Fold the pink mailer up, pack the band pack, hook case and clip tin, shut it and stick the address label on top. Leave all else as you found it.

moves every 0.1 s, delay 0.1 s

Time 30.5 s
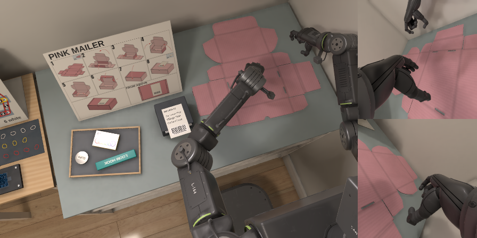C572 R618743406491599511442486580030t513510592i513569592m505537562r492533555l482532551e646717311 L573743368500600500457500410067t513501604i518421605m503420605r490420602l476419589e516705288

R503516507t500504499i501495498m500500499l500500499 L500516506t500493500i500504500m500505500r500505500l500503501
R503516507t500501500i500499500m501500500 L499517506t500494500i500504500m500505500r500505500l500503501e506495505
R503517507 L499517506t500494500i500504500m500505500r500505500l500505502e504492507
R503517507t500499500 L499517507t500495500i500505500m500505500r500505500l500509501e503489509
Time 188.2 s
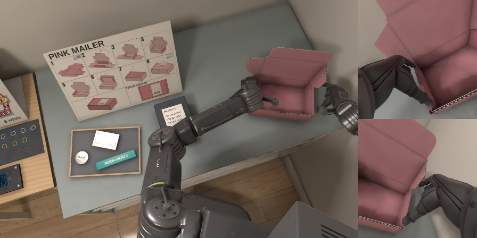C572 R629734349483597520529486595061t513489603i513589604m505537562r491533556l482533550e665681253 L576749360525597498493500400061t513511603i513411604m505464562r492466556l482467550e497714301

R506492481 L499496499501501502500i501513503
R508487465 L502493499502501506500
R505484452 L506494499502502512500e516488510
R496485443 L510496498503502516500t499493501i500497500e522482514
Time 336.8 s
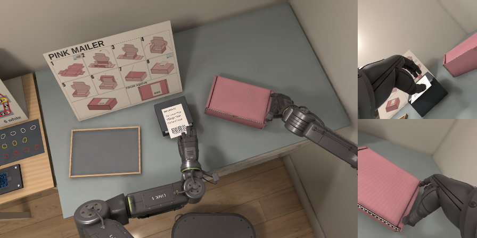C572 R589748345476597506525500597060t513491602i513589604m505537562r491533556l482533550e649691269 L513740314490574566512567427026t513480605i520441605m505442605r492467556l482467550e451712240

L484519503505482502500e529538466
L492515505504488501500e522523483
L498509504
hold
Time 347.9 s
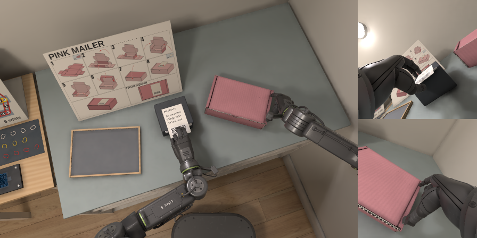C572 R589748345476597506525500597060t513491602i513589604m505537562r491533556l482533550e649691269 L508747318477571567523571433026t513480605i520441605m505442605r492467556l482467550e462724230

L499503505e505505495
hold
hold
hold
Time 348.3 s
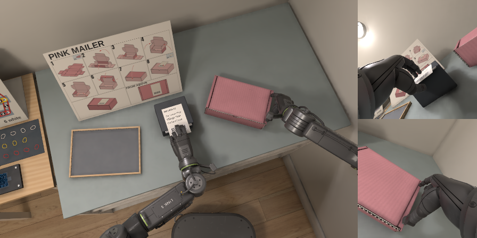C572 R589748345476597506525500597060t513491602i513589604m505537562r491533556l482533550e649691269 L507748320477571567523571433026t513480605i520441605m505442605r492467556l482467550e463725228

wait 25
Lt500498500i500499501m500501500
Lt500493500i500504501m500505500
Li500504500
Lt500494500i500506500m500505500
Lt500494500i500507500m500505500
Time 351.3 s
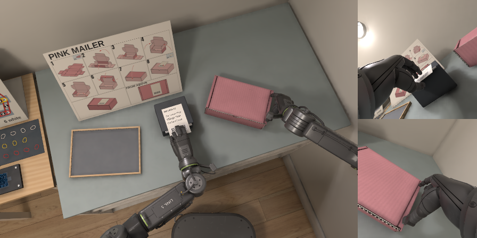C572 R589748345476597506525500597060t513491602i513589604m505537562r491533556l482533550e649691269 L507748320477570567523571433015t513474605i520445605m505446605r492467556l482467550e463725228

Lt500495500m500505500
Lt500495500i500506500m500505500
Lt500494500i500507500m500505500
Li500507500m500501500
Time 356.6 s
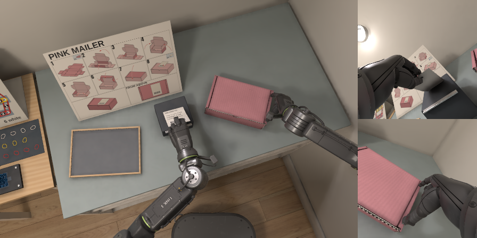C572 R589748345476597506525500597059t513491602i513589604m505537562r491533556l482533550e649691269 L506731323477571567523571433000t512463603i519455605m505454604r491464547l482465543e469729225

hold
hold
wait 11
L500490501e505503499
L502480502e511505499
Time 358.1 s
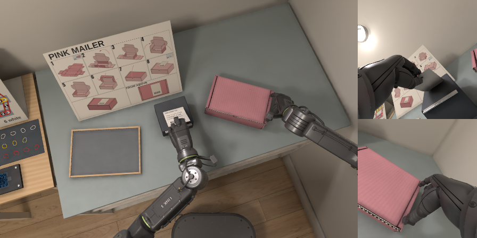C572 R589748345476597506525501597059t513491602i513589603m505537562r491533556l482533550e649691269 L506731323477571567523571433000t512463603i519455605m505454604r491464547l482465543e469729225

L513471506500503500500e515504508
L526469512501507500500
L540477517502512500500
L549488521502515501500
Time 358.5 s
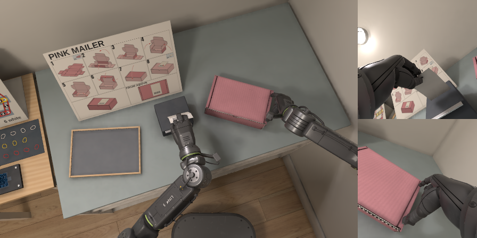C572 R589748345476597506525501597059t513491603i513589603m505537562r491533556l482533550e649691269 L511721326481570569520571433000t512463603i519455605m505454604r491464547l482465543e474730230

L554496523502516500500
L556499523502516500500
L556500523502516500500e520496527
L555501523503517500500e518494528
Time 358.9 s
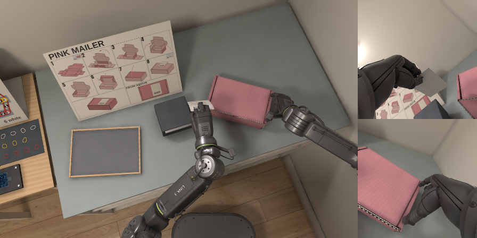C572 R589748345476597506525500597059t513491603i513589604m505537562r491533556l482533550e649691269 L529719334493568573507573432000t512463603i519455605m505454604r491464547l482465543e482730239

L555501524503517500500e518492528
L555501524502517499500e519490529
L555501524502517499500e519487531
L554502523502517500500e519486530
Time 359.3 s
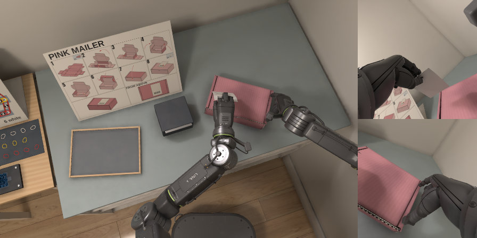C572 R589748345476597506525500597059t513491602i513589604m505537562r491533556l482533550e649691269 L549719342507566575494575434000t512463603i519455605m505454604r491464547l482465543e489727249

L548503521502515500500e519487525
L539506517501512500500e518490519
L525509512500508499500
L513512507
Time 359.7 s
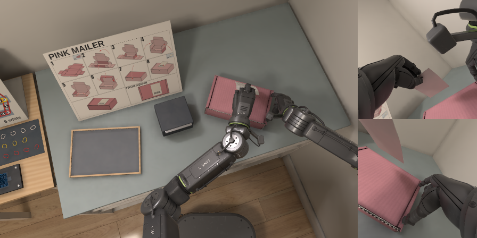C572 R589748345476597506525500597059t513491602i513589604m505537562r491533556l482533550e649691269 L565720349519564574484577438000t512463603i519455605m505454604r491464547l482465543e495723256

L504510504500502500500
L501506502
hold
hold
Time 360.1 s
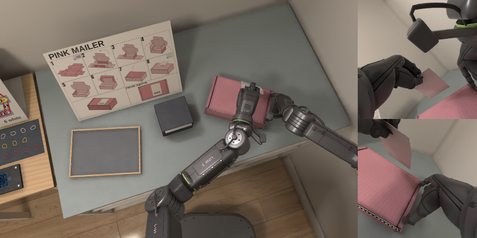C572 R589748345476597506525500597059t513491602i513589604m505537562r491533556l482533550e649691269 L567723350521564574482577438000t512463603i519455605m505454604r491464547l482465543e496723256

hold
Lt500492497i499508497
hold
hold
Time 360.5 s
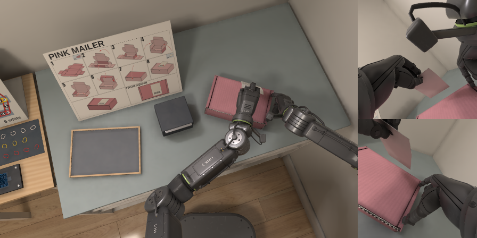C572 R589748345476597506525500597059t513491602i513589604m505537562r491533556l482533550e649691269 L567723350521564574482577438000t512463603i520455605m505454604r491464547l482465543e496723256

hold
hold
hold
Rt495504500i499486503
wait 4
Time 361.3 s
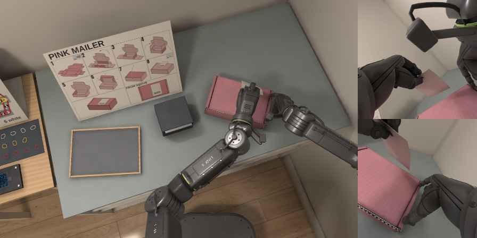C572 R589748345476597506525500597060t513490602i513589604m505537562r491533556l482533550e649691269 L567723350521564574482577438000t512464603i520456605m505454604r491464547l482465543e496723256

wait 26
Lt501492496i497508496m500505498
hold
hold
hold
hold
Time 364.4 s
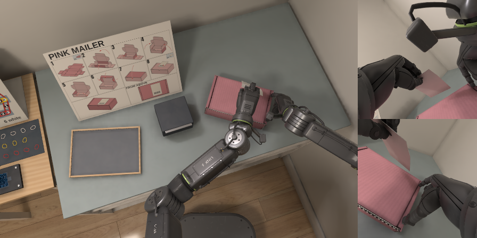C572 R589748345476597506525500597060t513490602i513589604m505537562r491533556l482533550e649691269 L567723350521564574482577438000t512465603i519457604m505455604r491464547l482465543e496723256

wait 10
Lt502491497i499506497
hold
hold
hold
Rt496504500
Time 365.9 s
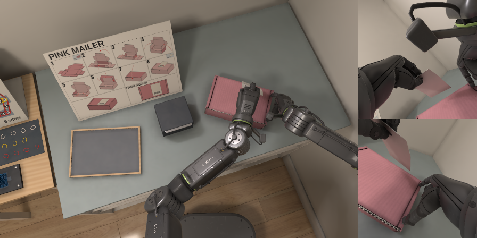C572 R589748345476597506525500597060t513490602i513589603m505537562r491533556l482533550e649691269 L567723350521564574482577438000t512464603i519456604m505454604r491464547l482465543e496723256

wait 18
Ri500486503
hold
hold
hold
hold
hold
hold
hold
Ri499486503 Li499506498m500506497
hold
hold
hold
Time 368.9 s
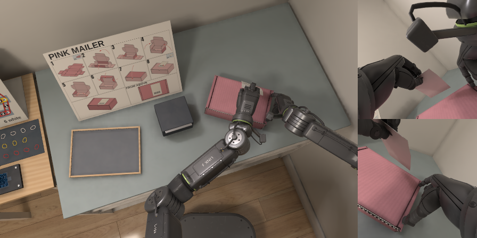C572 R589748345476597506525500597060t513490602i513589603m505537562r491533556l482533550e649691269 L567723350521564574482577438000t513464603i520456605m505455604r491464547l482465543e496723256

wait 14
Rt495504501
hold
L501504502500498499500
L501512503499493497500
L502518504498490496500
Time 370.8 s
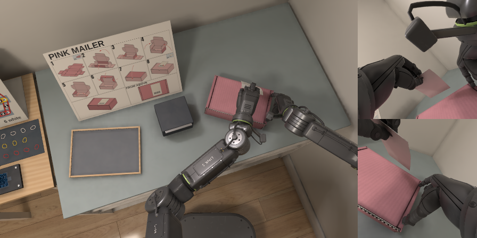C572 R589748345476597506525500597060t513490602i513589604m505537562r491533556l482533550e649691269 L567724351520564574485577438000t513464603i520456605m505455604r491464547l482465543e498724255

L502517503498490496500
L501512502499493498500
L500510501
L500508500
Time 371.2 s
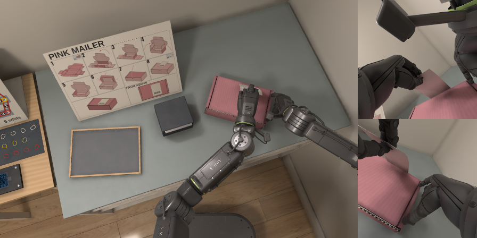C572 R589748345476597506525500597059t513490603i513589604m505537562r491533556l482533550e649691269 L567729351515565575493576436000t513464603i520456605m505455604r491464547l482465543e504725253

L499508499
L498509496
L497511493
L497514491499500500500
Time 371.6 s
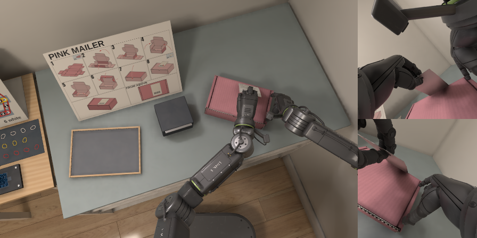C572 R589748345476597506525500597059t513490603i513589604m505537562r491533556l482533550e649691269 L567732350515565575493576435000t513464603i520456605m505455604r491464547l482465543e504727251

L497515490498500500500
L497517490496500501500
L497517490494500502500
L497518491493500502500
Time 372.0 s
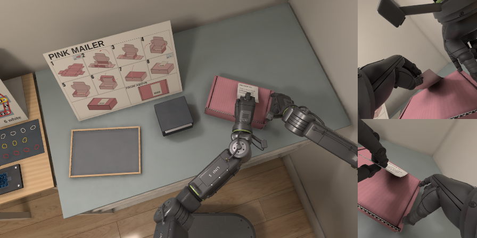C572 R589748345476597506525500597059t513490603i513589604m505537562r491533556l482533550e649691269 L566737346514568572493574433000t513464603i520456605m505455604r491464547l482465543e502728248

L497519492492500502500e495501497
L498519493493500502500e495500499
L498517495493500502500e497500500
L499514497495500502500
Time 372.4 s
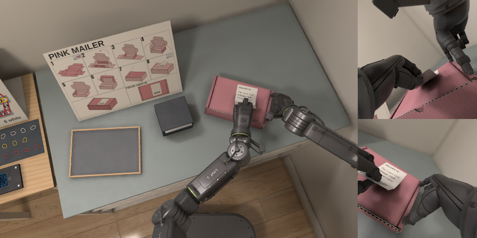C572 R589748345476597506525500597059t513490603i513589604m505537562r491533556l482533550e649691269 L565743343513574566491568427000t513465603i520456605m505455604r491464547l482465543e501729247

L499509499
Ri500487503
L500501501499500500500
hold
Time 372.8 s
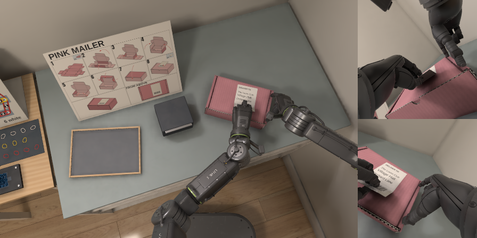C572 R589748345476597506525500597059t513490603i513589604m505537562r491533556l482533550e649691269 L565746343512575565490566425000t513465603i520456605m505455604r491464547l482465543e501729247

hold
hold
hold
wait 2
L499501500
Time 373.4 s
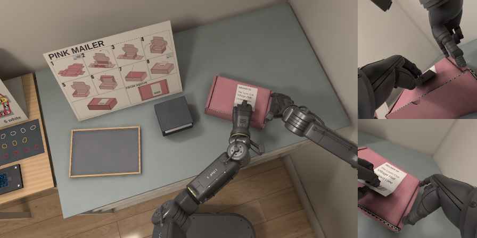C572 R589748345476597506525500597059t513491603i513589604m505537562r491533556l482533550e649691269 L565745343512576564490565425000t513465603i520456605m505455604r491464547l482465543e501729247

hold
hold
hold
hold
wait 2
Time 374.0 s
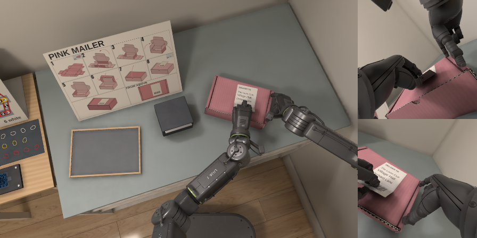C572 R589748345476597506525500597059t513491603i513589604m505537562r491533556l482533550e649691269 L565745342512576564490565425000t513465603i520456605m505455604r491464547l482465543e501729247

hold
hold
hold
hold
Li499505498
hold
hold
hold
hold
hold
Ri499487503
hold
hold
hold
Rt496503500
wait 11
Lt500494499i499503499m499503499
Lt500499500i500501500m500501500
Lt500501500i500499500m500499500
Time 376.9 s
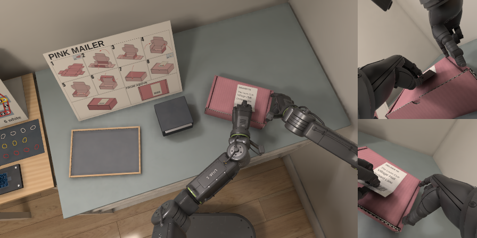C572 R589748345476597506525500597059t513490602i513589604m505537562r491533556l482533550e649691269 L565745342512576564490565425000t513465604i520456605m505455604r491464547l482465543e501729247

Lt500502500i500499500m500499500
Lt500502500i500498500m500498500
Lt500503500i500497500m500497500
Lt499509500i500491500m500492500r500500501l500500501
